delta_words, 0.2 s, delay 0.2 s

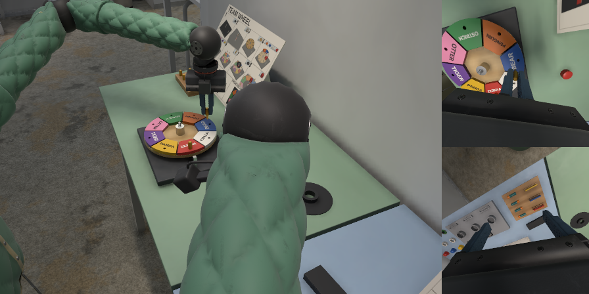R 44 419 316, 0 100 0, -15 0 99, 110. L -45 592 973, 0 100 1, 100 0 -8, 11. Base. Camera 706, 0 60 80, 100 1 0

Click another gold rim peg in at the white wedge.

R near 1 tipaway 0 L right 7 down 13 near 56 tipnear 1 cw 3 close 11 B500500500
